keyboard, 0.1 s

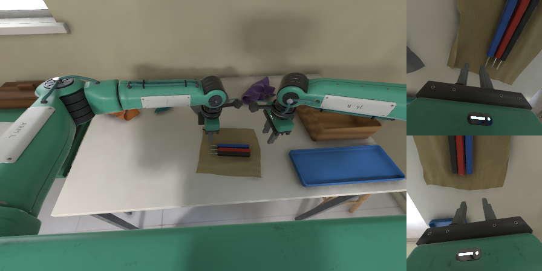R 241 502 377, -1 100 1, -15 -1 99, 38. L 26 530 403, -1 100 0, 6 0 -100, 25. Head -3 53. Camera 572, 0 80 60, 100 0 0

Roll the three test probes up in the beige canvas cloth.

R> d3 s11 q4 L> d3 f1 s7 x6
